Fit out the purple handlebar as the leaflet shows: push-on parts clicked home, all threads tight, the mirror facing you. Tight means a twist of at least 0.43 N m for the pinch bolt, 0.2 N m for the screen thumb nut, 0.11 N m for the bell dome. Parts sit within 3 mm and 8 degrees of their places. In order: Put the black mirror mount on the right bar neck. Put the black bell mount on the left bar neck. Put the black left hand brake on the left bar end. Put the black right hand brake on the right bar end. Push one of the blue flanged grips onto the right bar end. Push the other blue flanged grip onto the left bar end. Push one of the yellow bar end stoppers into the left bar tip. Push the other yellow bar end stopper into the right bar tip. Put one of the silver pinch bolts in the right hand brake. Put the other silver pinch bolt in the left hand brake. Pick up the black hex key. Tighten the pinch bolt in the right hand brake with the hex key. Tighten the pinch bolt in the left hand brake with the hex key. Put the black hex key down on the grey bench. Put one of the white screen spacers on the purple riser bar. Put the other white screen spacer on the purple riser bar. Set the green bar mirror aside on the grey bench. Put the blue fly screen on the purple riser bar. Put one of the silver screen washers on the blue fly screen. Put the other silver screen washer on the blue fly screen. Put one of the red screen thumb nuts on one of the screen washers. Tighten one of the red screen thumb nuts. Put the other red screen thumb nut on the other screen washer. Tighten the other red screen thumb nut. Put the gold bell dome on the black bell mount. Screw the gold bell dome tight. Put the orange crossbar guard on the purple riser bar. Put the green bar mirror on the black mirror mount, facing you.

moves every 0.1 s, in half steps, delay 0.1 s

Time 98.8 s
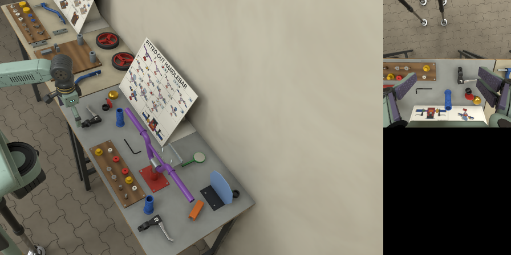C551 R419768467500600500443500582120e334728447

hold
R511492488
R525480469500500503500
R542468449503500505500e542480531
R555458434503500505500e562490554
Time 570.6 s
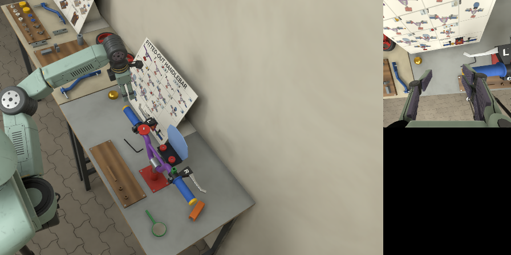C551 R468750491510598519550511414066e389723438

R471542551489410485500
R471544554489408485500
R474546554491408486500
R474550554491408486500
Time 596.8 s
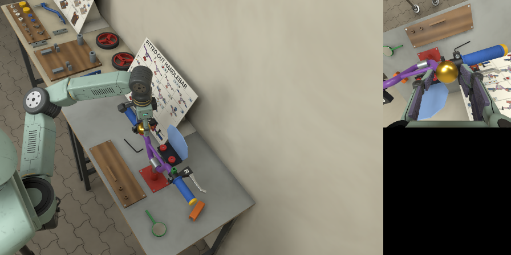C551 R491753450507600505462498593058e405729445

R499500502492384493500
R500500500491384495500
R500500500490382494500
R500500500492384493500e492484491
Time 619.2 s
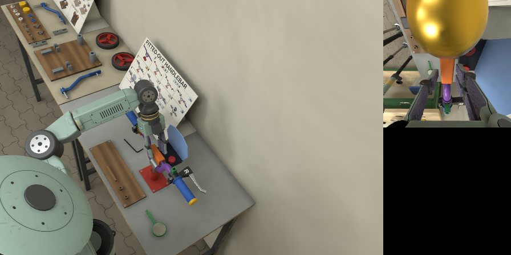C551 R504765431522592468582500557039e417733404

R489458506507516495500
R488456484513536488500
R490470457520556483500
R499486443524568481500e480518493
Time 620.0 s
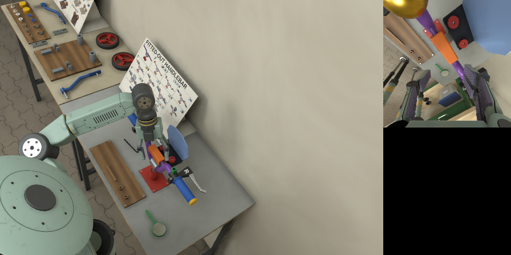C551 R503757420521595476598478502073e414733401

hold
B499500500
B493496500
B482487500
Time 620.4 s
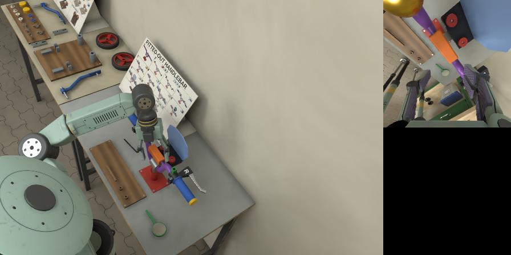C551 R503757420521595476598478500073e413733401

B470478500
B459472500
R498498499 B453468499
B452467499
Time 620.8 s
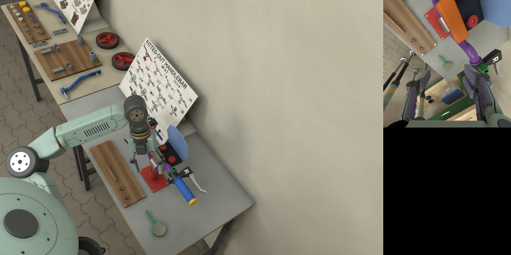C551 R497757404521595475598478500073e409733388

B456469500
B463474500
B473481500
B486490500
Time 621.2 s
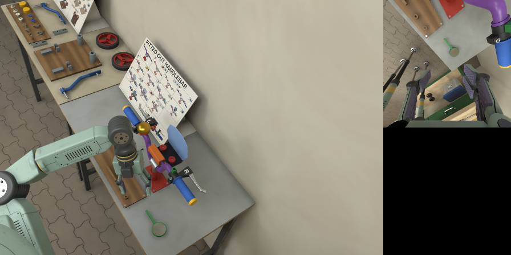C551 R489756383521595476598478500073e400733367

hold
hold
hold
hold
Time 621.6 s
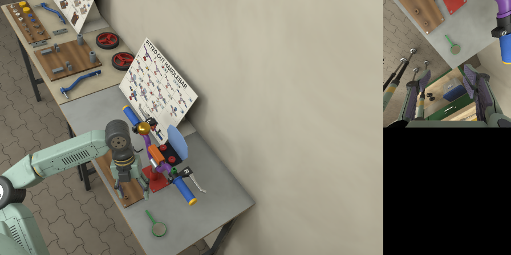C551 R489757381521595476598478500073e399733362

hold
hold
R516516485512536492500
R534530471525572484500e511518515
R542538470529588483500e518518519
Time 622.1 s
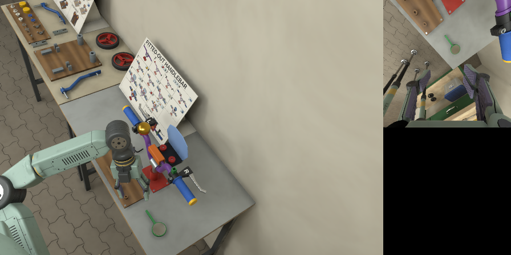C551 R490758380521595477597476490073e400735364

R541540478529590485500e527530527
R539542483528590487500e528518522
R539546486528592490500e525514520
R535546488527590494500
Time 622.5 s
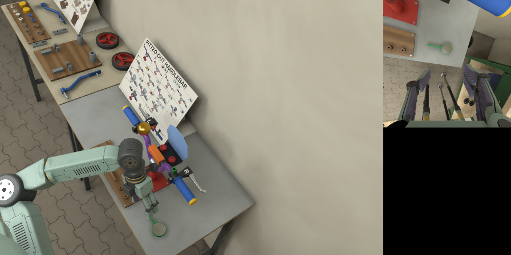C551 R499767375518597484566475429073e404739368

R532548491522588496500
R529552494521590497500e531518519
R527556497521590500500e528504514
R521558500519590503500e531516516
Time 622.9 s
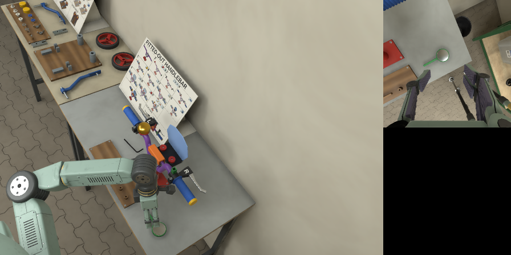C551 R506777373513599490506489401073e412744373

R521562503516590506500
R520566504513588506500
R520566504512584508500e529506512
R514562502508566507500e522490506
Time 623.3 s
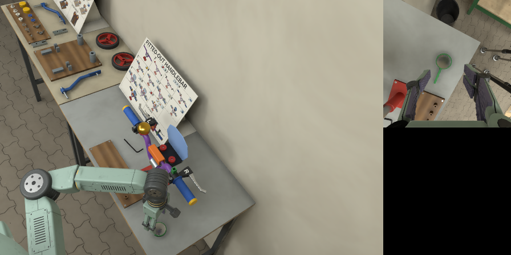C551 R510790373505600496443500418073e419749377

R509550502505542504500e514504505
R504534501503522503500
R502518501502512501500
R500506500
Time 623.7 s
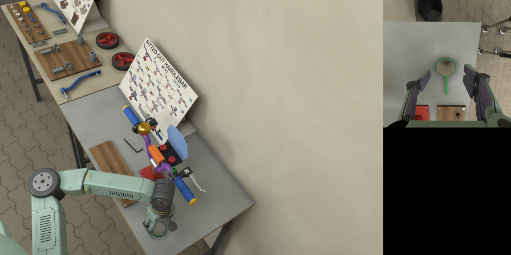C551 R513802374500600500418500443073e423750379

hold
hold
hold
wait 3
R504508501500494500500
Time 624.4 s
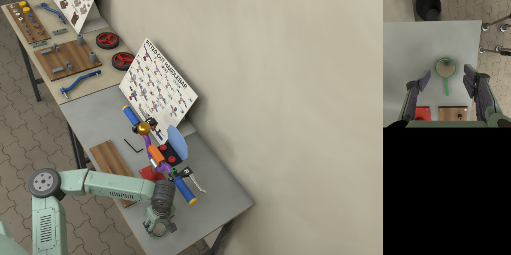C551 R513802374500600500417500445073e423750379

R507516504500488500500
R506522502500490500500
R502524501
R500524500
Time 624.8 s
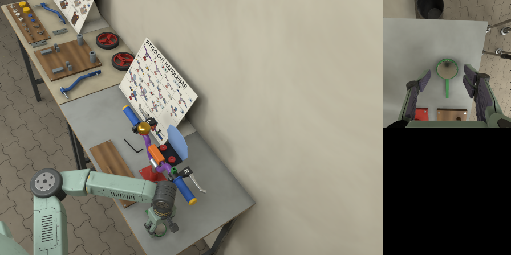C551 R514805374500600500420500440073e424751379

R500522500
R500520500
R500516500
hold
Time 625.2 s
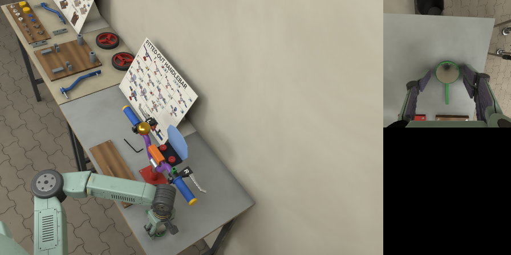C551 R514810374500600500420500440073e424754379

hold
R500500500
hold
R500500500500500500460
R500500500500500500460
R500500500500500500460
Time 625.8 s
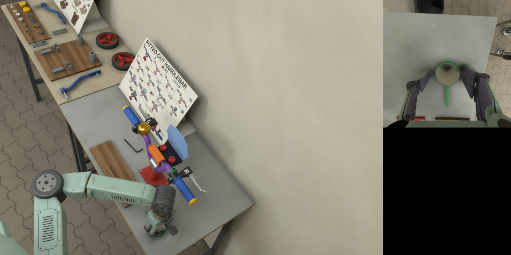C551 R514811374500600500420500440072e423754379

R500500500500500500460
R500500500500500500460
R500500500500500500460
R500500500500500500490
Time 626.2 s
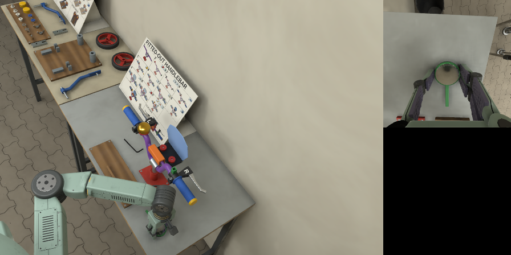C551 R514811374500600500420500440055e423754379

R500500500500500500490
R500500500500500500490
hold
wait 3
R500470503503496497500
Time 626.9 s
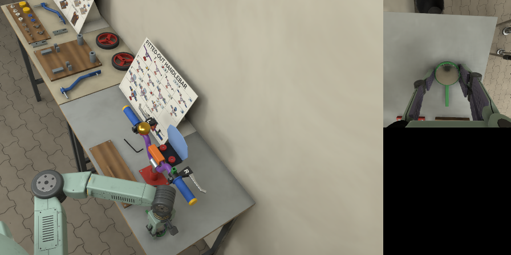C551 R514811374500600500420500440054e424754379

R499438504506488490500
R498412511511476478500
R496404520516464466500
R494402524517456456500
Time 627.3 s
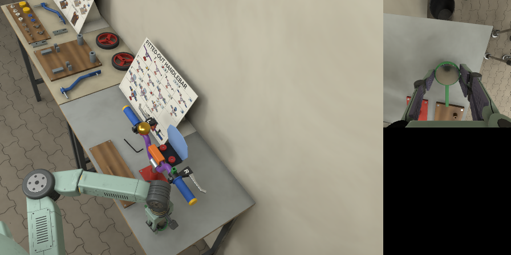C551 R514797376511599507429513431054e419750377

R494402524515452452500
R496408523511454448500
R497410524509454444500
R497412524506456442500e440538466
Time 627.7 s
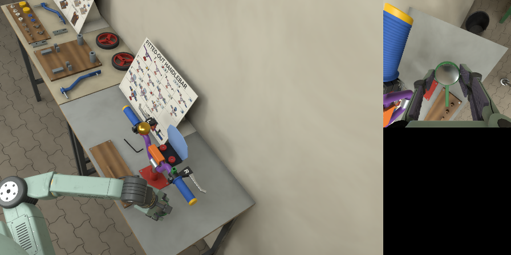C551 R512777381540588526466540415054e404748370

R500414524502458440500e453546472
R502414525500462436500e462556474
R503414527499466435500
R505412528497470434500
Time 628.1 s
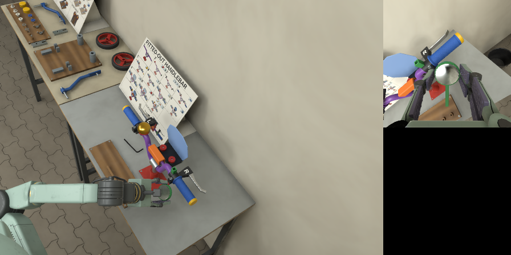C551 R512760385561568541507547412054e393756363

R510414528494474434500
R516412533493478432500
R521414540493484432500
R525420554493488432500
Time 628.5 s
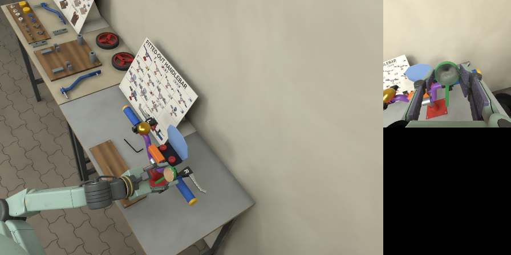C551 R515739393578532553547527416054e392769362

R524434564493492438500
R519470551496496456500
R509506532498498475500
R505518515499498486500
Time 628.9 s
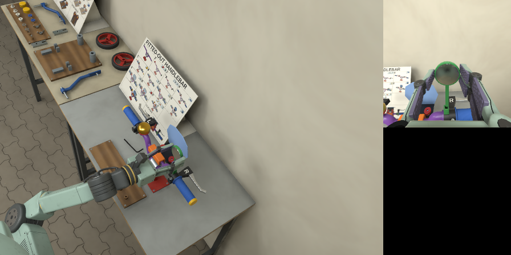C551 R519728403582504556556503417054e401786365

R503514508
R503506503498500499500
hold
R502500501
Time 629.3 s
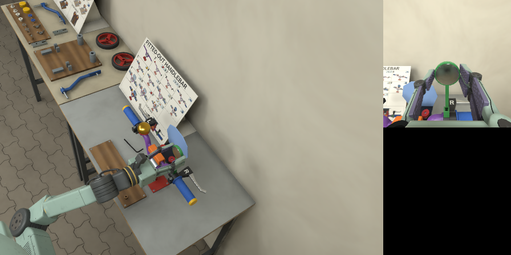C551 R519731405582500557557500418054e403793364

hold
hold
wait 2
R496504499
R493508499
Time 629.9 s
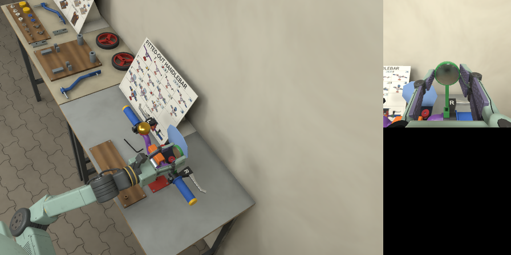C551 R519731405582500557557500418054e403792364

R493512499
R498512499
R500510500
R500508500
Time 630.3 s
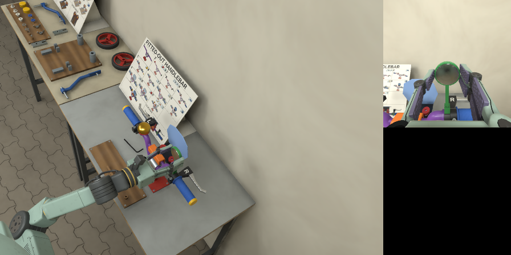C551 R518733405582500557557500418054e402795362

R500506500
R500506500
hold
hold
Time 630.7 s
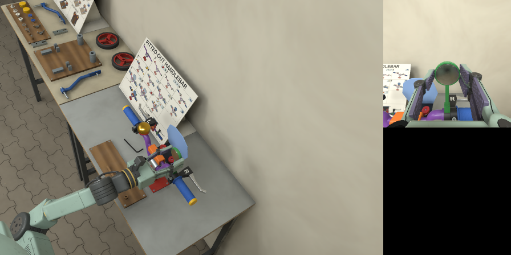C551 R518734405582500557557500418054e403796362

hold
R500504500
R500508500e493502496
R500514500
R498518499
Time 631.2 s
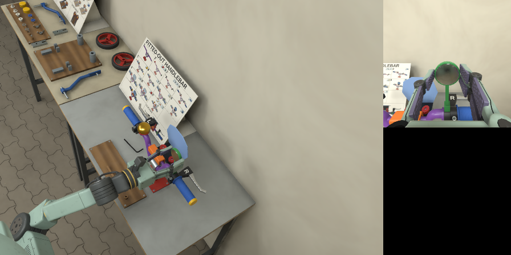C551 R518735405582500557557500418054e402797361

R498516499
R500510500
hold
hold
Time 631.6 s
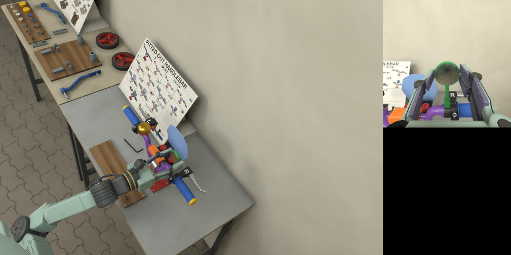C551 R518738405582500557557500418054e402800360

hold
R500502500500500500512
hold
hold
hold
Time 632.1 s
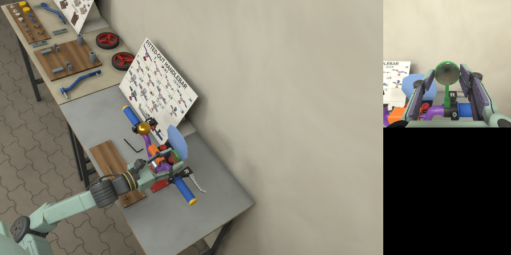C551 R518739405582500557557500418058e402800359

hold
hold
R497500497
R484500488
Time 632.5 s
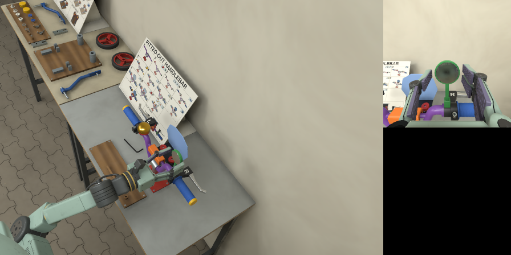C551 R518739405582500557557500418066e402800360

R468498479
R454492470
R447488464e455496463
R444484461e449492461
